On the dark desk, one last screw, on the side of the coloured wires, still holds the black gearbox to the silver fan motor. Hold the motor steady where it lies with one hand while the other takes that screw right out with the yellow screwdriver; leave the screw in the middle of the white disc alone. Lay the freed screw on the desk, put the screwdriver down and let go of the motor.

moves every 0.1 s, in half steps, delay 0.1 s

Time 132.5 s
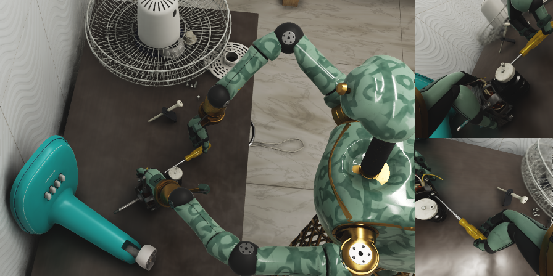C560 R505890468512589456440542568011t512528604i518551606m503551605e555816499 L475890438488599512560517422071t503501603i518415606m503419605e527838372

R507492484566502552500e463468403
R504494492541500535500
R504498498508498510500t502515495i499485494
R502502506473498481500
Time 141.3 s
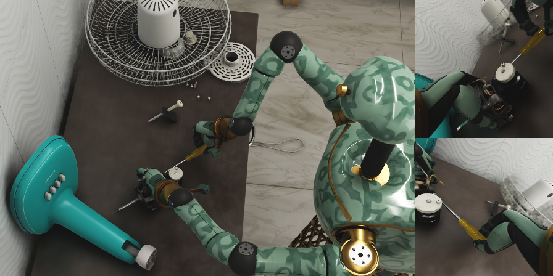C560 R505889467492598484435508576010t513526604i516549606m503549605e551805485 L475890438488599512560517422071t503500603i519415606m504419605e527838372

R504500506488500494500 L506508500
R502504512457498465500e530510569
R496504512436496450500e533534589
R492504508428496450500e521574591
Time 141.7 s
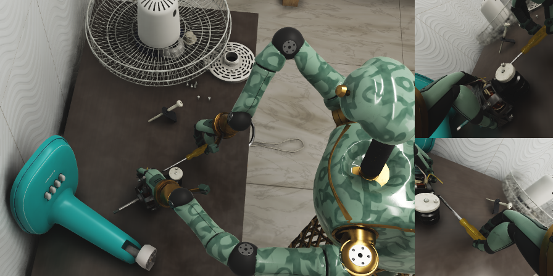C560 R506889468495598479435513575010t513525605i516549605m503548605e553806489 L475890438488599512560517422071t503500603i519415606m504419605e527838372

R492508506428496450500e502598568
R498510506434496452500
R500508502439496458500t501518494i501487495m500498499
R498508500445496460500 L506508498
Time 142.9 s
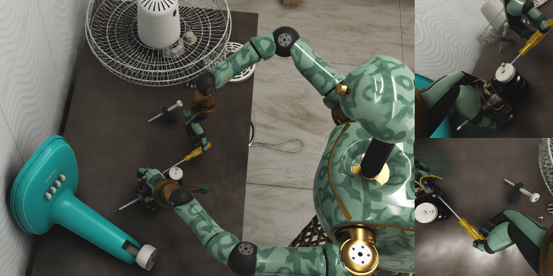C560 R505890468525575439447563557010t513526605i516549606m503549605e554823502 L475890438488599512560517422071t503500603i519416606m504419605e527838372

R510492488570502552500
R512496488572502550500e467452403
R508496490557504544500e465488421
R504496494525502525500e481504467
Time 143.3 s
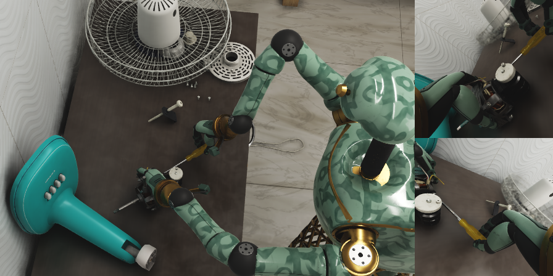C560 R506889467489599487434503575010t513526605i516549606m503549605e552806487 L475890438488599512560517422071t503500603i519416606m504419605e527838372

R504500504492500496500
R502504512459500467500
R496506512436498452500e533532587
R492506508428496450500e523568591
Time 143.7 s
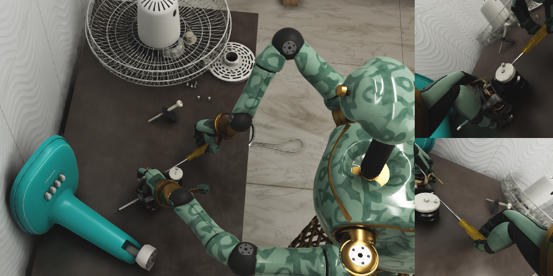C560 R506889468500596474436520574010t513526605i516549606m503549605e553806488 L475890438488599512560517422071t503500603i519416606m504419605e527838372

R492506508428496450500e504592568
R496508506432496452500e489596538
R498508504439496458500e476586507
R500508502445496460500 L506508498
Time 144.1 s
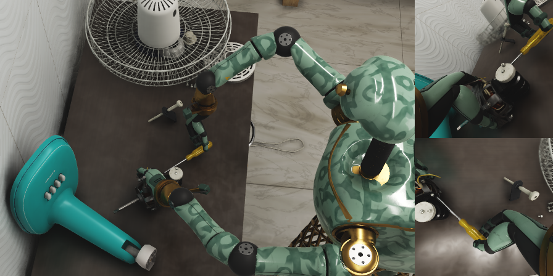C560 R505890468532564430454575547010t513526605i516549606m503549605e555823503 L475890438488599512560517422071t503501603i519416606m504419605e527838372

R498506496455496469500
R496502492476498485500
R496498494506500504500
R500494496533502523500
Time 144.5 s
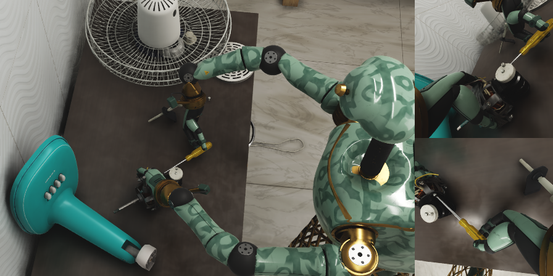C560 R505890468543537418468591525010t512526605i516549606m503549605e548836499 L475890438488599512560517422071t503500603i519416606m504419605e527838372

R502490494549504536500
R504490492555504542500 L506508500
R504490490564502548500
R506488488572502554500
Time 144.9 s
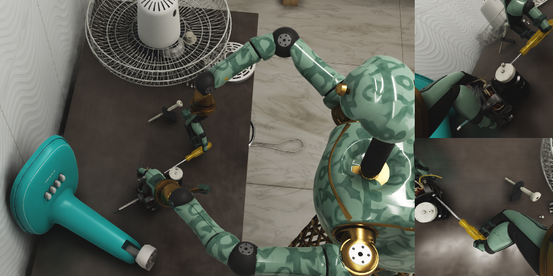C560 R505890468526574438448565555011t512526604i516549606m503549605e554824503 L475890438488599512560517422071t503500603i519416606m504419605e527838372

R508490488572504554500
R510492488572504554500e469446401
R508494490559502546500e467480415
R506496496527500525500e481496455
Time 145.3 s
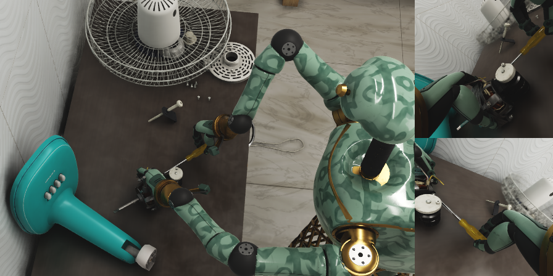C560 R506889467489598487435503576011t512526604i516550606m503549605e552806487 L475890438488599512560517422071t503500603i519416606m504419605e527838372

R504500504494500496500
R502504510461500469500
R498506512437498454500e531528585
R490504508430496452500e523566595
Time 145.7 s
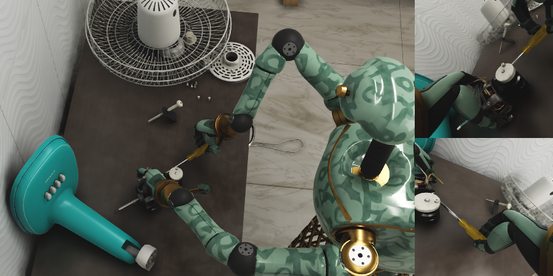C560 R506889468499597474436519575011t512526604i516549606m503549605e553805487 L475890438488599512560517422071t503500603i519416606m504419605e527838372

R490506508432496452500e506594576
R498508508434496452500
R500508504439496456500 L506508498
R498508500443496460500t501517495
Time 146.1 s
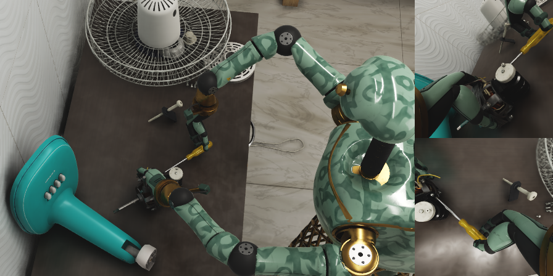C560 R506890469531566431453573549011t512526604i516549606m503549605e555822503 L475890438488599512560517422071t503500603i519416606m504419605e527838372

R498508498451496468500
R496504494473498483500
R496500494
hold
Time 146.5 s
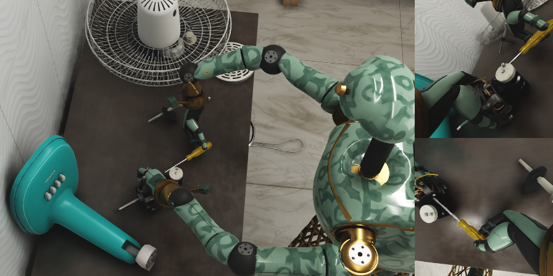C560 R505890468542536417468592524011t511526605i516549606m503550605e548836499 L475890438488599512560517422071t503500603i519416606m504419605e527838372

hold
hold
R506500500
R510500500
R510498500502504498500t503517494
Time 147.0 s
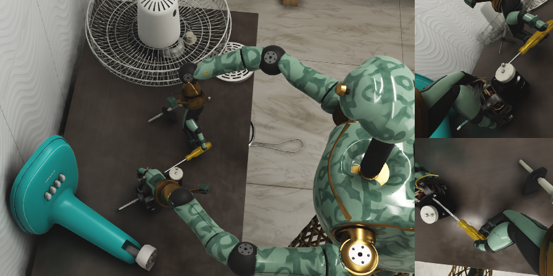C560 R505890468542537417468592524011t511526605i516549606m503550605e548836499 L475890438488599512560517422071t503500603i519416606m504419605e527838372

R508498496504506494500
R506498494504506492500
R506498494504506494500
hold
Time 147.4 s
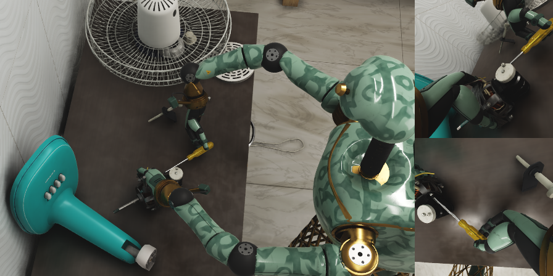C560 R506890468541537417472592528010t511526605i516549606m503550605e549835500 L475890438488599512560517422071t503500603i519416606m504419605e527838372

hold
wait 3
R504500496
R502500496
R500500496
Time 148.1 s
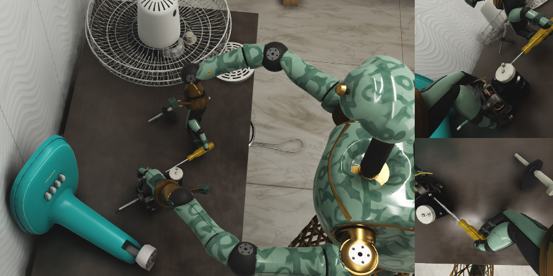C560 R506890467540538416474592529010t511526605i516549606m503550605e549834500 L475890438488599512560517422071t503500603i519416606m504419605e527838372

R500500494
R498500494
R498500494t504517494
hold
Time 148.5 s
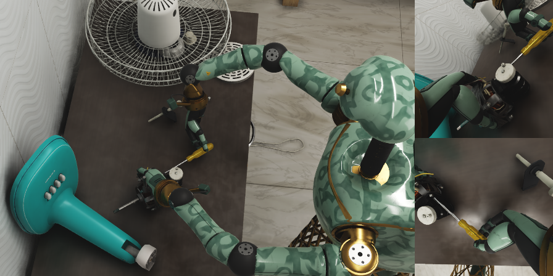C560 R506890467540538416474592529010t511526605i516549606m503550605e549834499 L475890438488599512560517422071t503500603i519416606m504419605e527838372

hold
hold
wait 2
R498500496
R496498494504500502500
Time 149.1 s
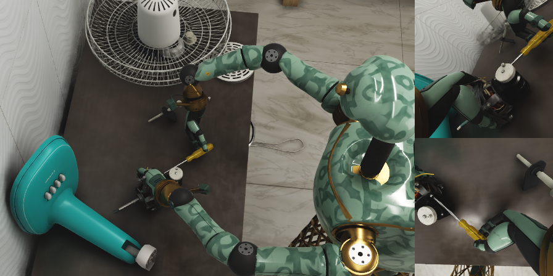C560 R505890467540538416474592529010t511526605i516549606m503550605e548834499 L475890438488599512560517422071t503500603i519416606m504419605e527838372

R498494494524502515500 L506508500
R500492492545502529500
R502488490559502540500
R502488488567502546500
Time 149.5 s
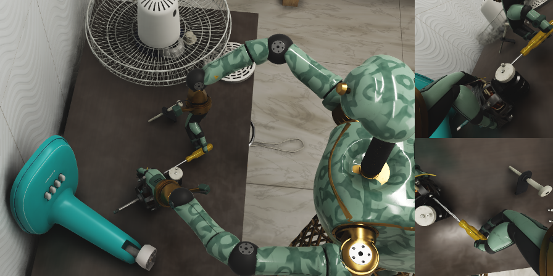C560 R505890467532561428462578549011t511527604i516550606m503550606e551828501 L475890438488599512560517422071t503500603i518416606m504419605e527838372

R504488486572500548500
R504490486572500550500t506516495m500494497
R506492486570500550500
R506494486565500546500
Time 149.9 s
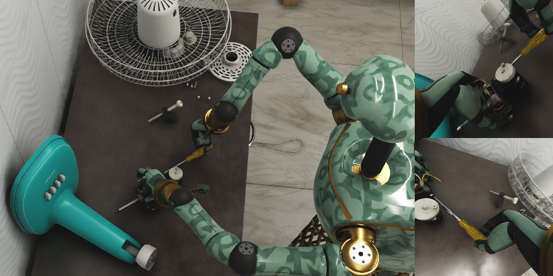C560 R506889466503596471443525578011t511527604i516550606m503550606e552808490 L475890438488599512560517422071t503500603i518415606m503419605e527838372

R506496492539500529500
R506498498510498508500 L506508500
R502500506480500487500
R498502508459500473500
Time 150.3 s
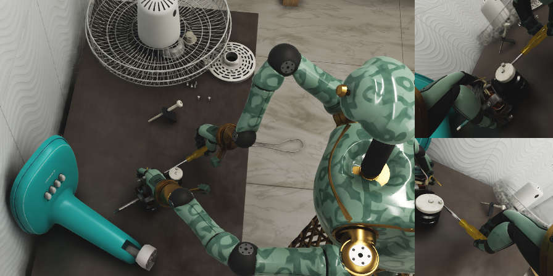C560 R506889466489599492441500581011t512527604i516550606m503550605e549803474 L475890438488599512560517422071t503500603i519415606m504419605e527838372

R496502508449498466500
R496502508447498466500
R498504506449498466500
R498506504453498468500
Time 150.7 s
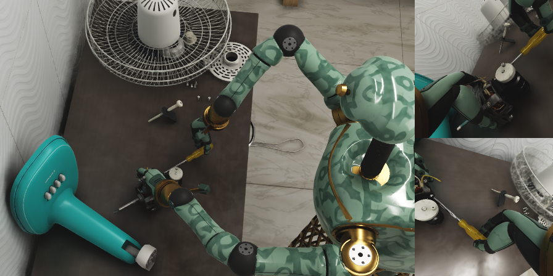C560 R506889467512589455446544572011t512526605i516549606m503550605e553807491 L475890438488599512560517422071t503500603i519416606m504419605e527838372

R498508502455498469500
R500508502457500471500
R500506502461500475500m501496499
R500504500463498477500
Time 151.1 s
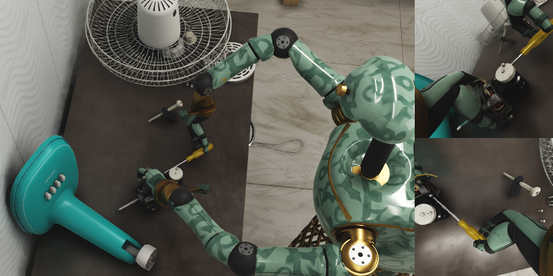C560 R506890467530563429460576551011t512526605i516549606m503549605e553821501 L475890438488599512560517422071t503500603i519416606m504419605e527838372

R502506500465498477500
R500506498471500479500
R498502496482500487500
R496500494498500498500e490516490
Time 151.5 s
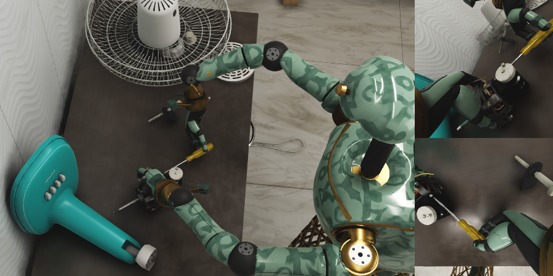C560 R506890467540539417474592530011t512526605i516549606m504549605e549833499 L475890438488599512560517422071t503501603i519416606m504419605e527838372

R496496494524500515500e510482508
R498492494547502530500
R500488490561502542500
R502488488568500548500
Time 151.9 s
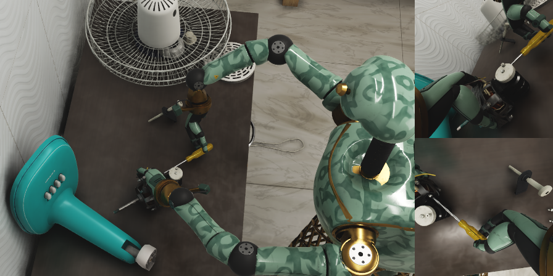C560 R505890467533561428463579549011t512526605i516549606m504550606e551829501 L475890438488599512560517422071t503500603i518416606m504419605e527838372

R504488486572500550500
R504490486572502550500
R506492486572500550500
R506492486565500546500
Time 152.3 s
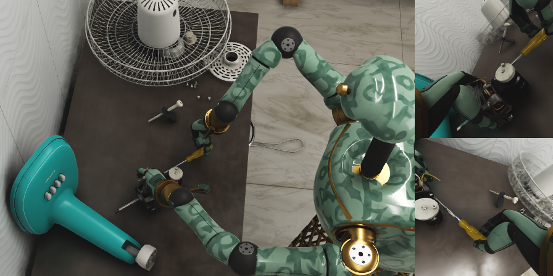C560 R506889466503596472444525579011t512526605i516549606m504550606e552809491 L475890438488599512560517422071t503500603i518416606m503419605e527838372

R506494492539498531500
R506498498510498510500
R502500504480500487500
R500502508459500473500
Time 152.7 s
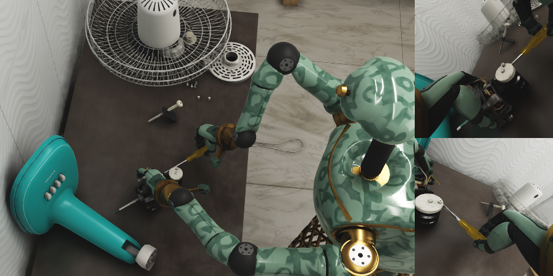C560 R506889466488599492441499581011t512526605i516549606m504550606e549804476 L475890438488599512560517422071t503500603i519415606m504419605e527838372

R498502508447500466500
R496502506447498466500
R496504504449496468500
R498504504451498468500
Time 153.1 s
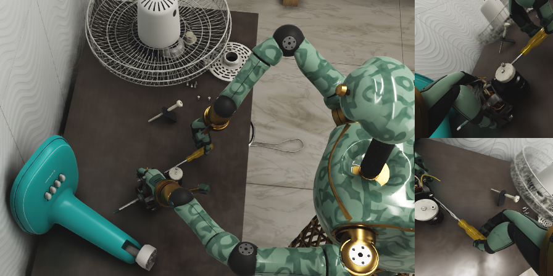C560 R506889467512589456446544572011t512526605i516549606m504549605e553809492 L475890438488599512560517422071t503500603i519416606m504419605e527838372

R500506504455498469500
R500506502457498471500
R500506500459498475500
R500506500463500477500
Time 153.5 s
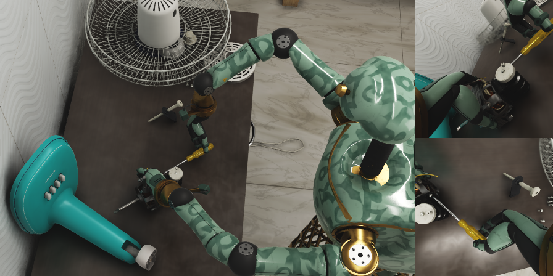C560 R506889467531563429460576551011t513526605i516549605m504549605e553822501 L475890438488599512560517422071t503501603i519416606m504419605e527838372

R500506500467500477500
R500506500471498479500
R498504496482500487500i501488496m500496498
R496500494498500498500
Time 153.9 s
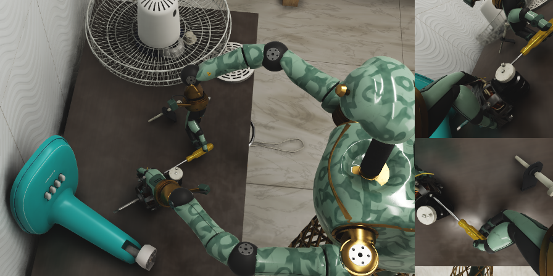C560 R506890467540538417474592530011t513526605i517549605m504549605e549833499 L475890438488599512560517422071t503501603i519416606m504419605e527838372

R496494494524500515500
R498492492547502532500
R500488490561502542500
R502488488569502546500
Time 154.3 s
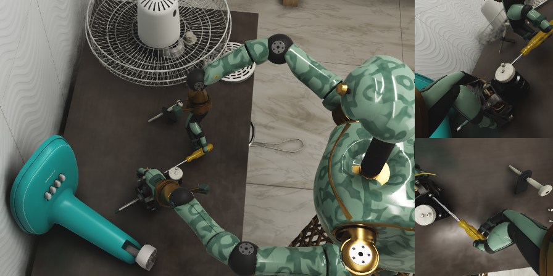C560 R506890467533561428462578549011t512526605i519549606m504550605e551827500 L475890438488599512560517422071t503501603i518416606m503419605e527838372

R502488486572500550500
R504488486572500552500
R506490486570500550500
R506492486565500546500
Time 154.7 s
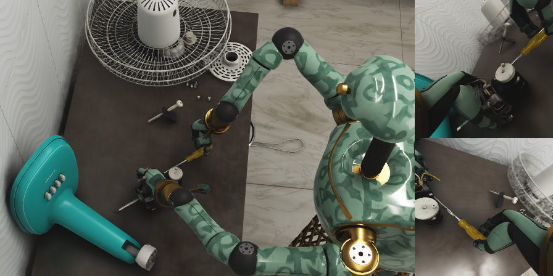C560 R506889466503596472443525578011t512526605i519550606m504550606e552807488 L475890438488599512560517422071t503500603i518415606m503419605e527838372

R504494490539498531500
R504498498510498510500
R502500506480500487500
R500502506459500473500
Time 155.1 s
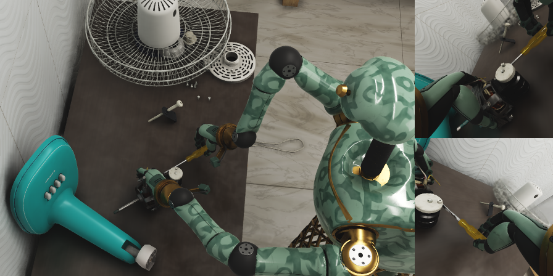C560 R506889466488599492441499581011t513527605i519550606m504550605e550802472 L475890438488599512560517422071t503500603i519415606m503419605e527838372

R496502506447498466500
R496502506445498466500
R496502506449498468500
R498504504453498468500
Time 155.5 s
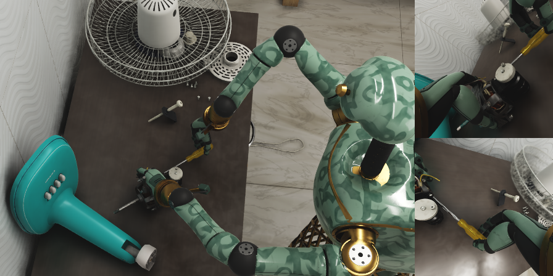C560 R506889467512589455447544572011t513526605i519549606m504549605e553807490 L475890438488599512560517422071t503501603i519416606m504419605e527838372

R498506502455498469500
R500508500457498471500
R500506500459498475500
R500506500461498477500
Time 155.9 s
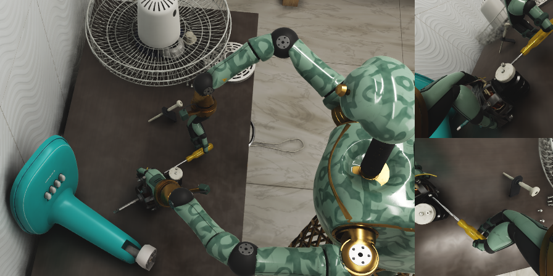C560 R506890467531564429460576551011t513526605i519549606m504549605e553821500 L475890438488599512560517422071t503501603i519416606m504419605e527838372

R500506500465498477500
R500504498471498479500
R498502494482500487500
R496502492e488524490
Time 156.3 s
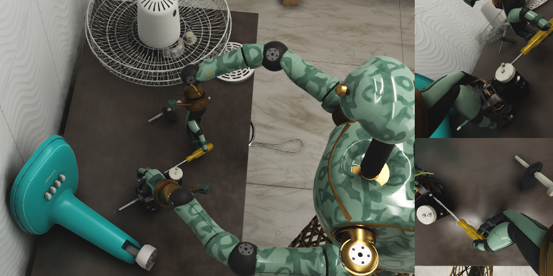C560 R506890467540539417474592530011t513526605i519549606m504549605e549832499 L475890438488599512560517422071t503501603i519416606m504419605e527838372

R496500494
Rt505518494
hold
hold
R498496494523502517500
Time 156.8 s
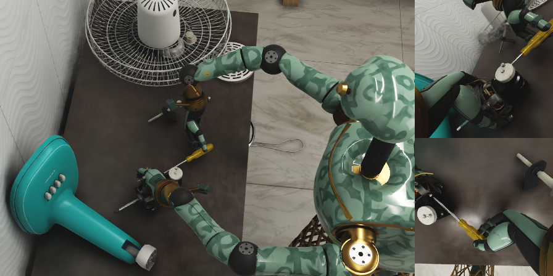C560 R506890467540537416475592529011t513526605i519549606m503549605e548835498 L475890438488599512560517422071t503501603i518416606m503419605e527838372

R500492494549502532500
R502488490561500542500
R502486488569500546500
R502486486572502550500
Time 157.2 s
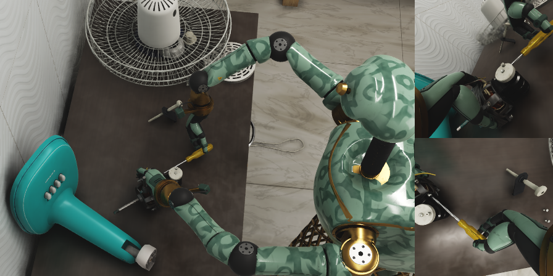C560 R506890467530567432459574554011t513526605i519549606m503549605e552823501 L475890438488599512560517422071t503501603i518415606m503419605e527838372

R504488486572502552500
R506492486570500550500
R506494486565498546500
R506494490539498531500
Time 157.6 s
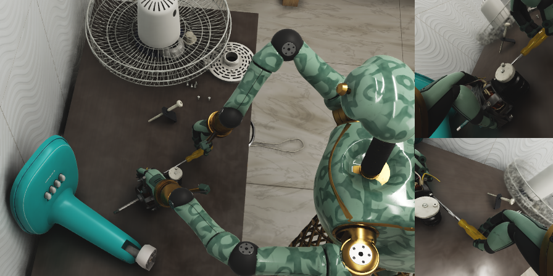C560 R506889466503596472444525579011t513526605i519549606m503550605e551805483 L475890438488599512560517422071t503500603i518415606m503419605e527838372

R504496498510498510500
R502500506480500487500
R500502508459500473500
R496502508449498466500
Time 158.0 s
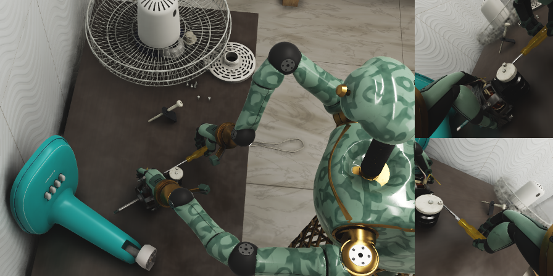C560 R506889466491599489441504581011t514526605i519549606m504550605e550803478 L475890438488599512560517422071t503500603i519415606m503419605e527838372

R496502506447498466500
R498504504447498466500
R498504504451498468500i498487494
R498506502455498471500
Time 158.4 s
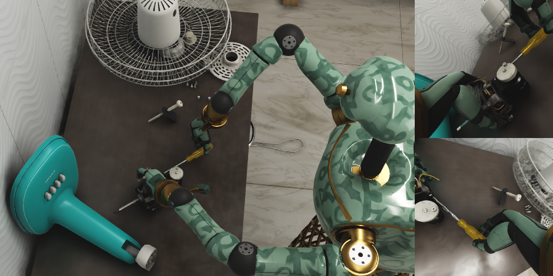C560 R506889467515586451448549570011t514526605i519549606m504550605e554811495 L475890438488599512560517422071t503501603i519416606m503419605e527838372

R500506502457498471500
R500506500461498473500
R500506500463498477500
R500506500465500479500
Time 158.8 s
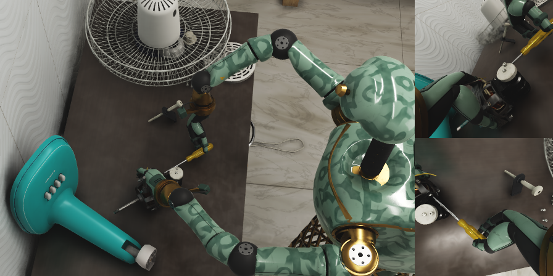C560 R506889467531563429461577551010t514526605i519549606m504549605e552824501 L475890438488599512560517422071t503501603i519416606m503419605e527838372

R500506500471500481500
R498504496482500487500
R496500494498500498500
R496496494524500515500e508478506
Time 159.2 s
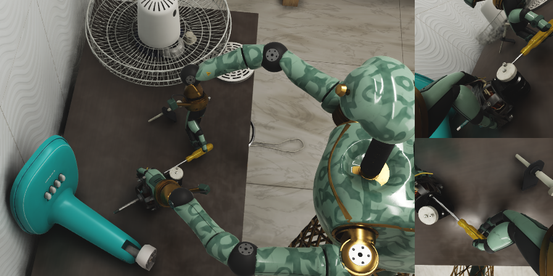C560 R506890467540538416474592529010t514526605i519549606m504549605e548834499 L475890438488599512560517422071t503501603i519416606m503419605e527838372

R498492492547502530500
R500488490561502540500
R502486490567500546500
R504488486572500550500e506412454
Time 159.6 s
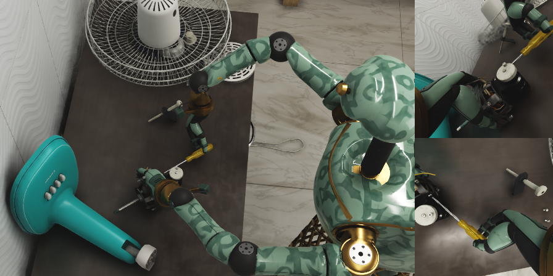C560 R506890467530567432459574554010t513526605i519549605m503550605e552823501 L475890438488599512560517422071t503501603i518416606m503419605e527838372

R505490484574500552500
R506490486570500550500
R506492486565500546500
R506496490539498531500
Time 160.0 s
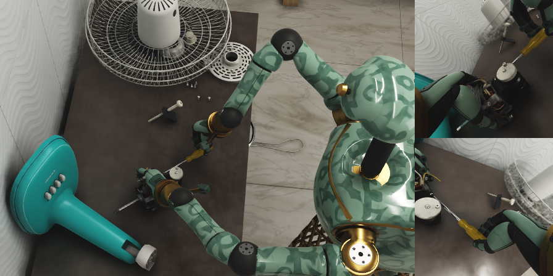C560 R506889466499598478442517580010t513526605i519549605m503550605e551806485 L475890438488599512560517422071t503500603i518415606m503419605e527838372

R506498498508498510500
R502500506478500487500
R498502508459500471500
R498502508449498466500e521528585
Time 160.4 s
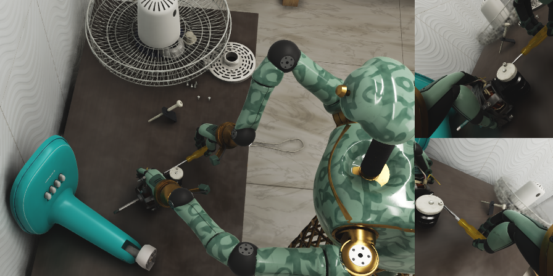C560 R506889466491599488441504581010t514526605i519549605m504549605e550804480 L475890438488599512560517422071t503500603i519415606m503419605e527838372

R498502506447498466500e517548585
R498504506449498466500
R498506504451498468500
R498506502455498471500
